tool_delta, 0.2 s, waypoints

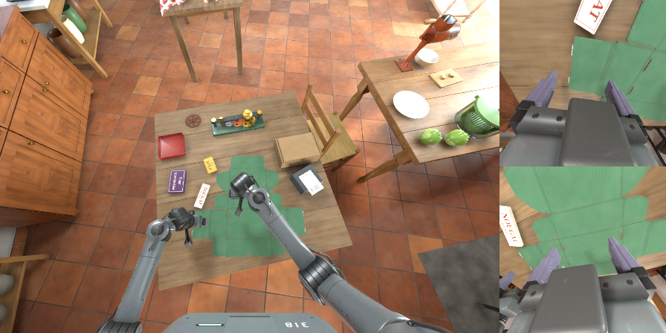R -25 835 176, 0 100 0, 100 0 0, 94. L -260 914 66, 0 100 1, 100 0 2, 94. Base. Head 0 69. Camera 986, 0 93 36, 100 0 0

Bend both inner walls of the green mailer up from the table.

R499504501500500500460 L501499501500499500460 B500500500 E501500
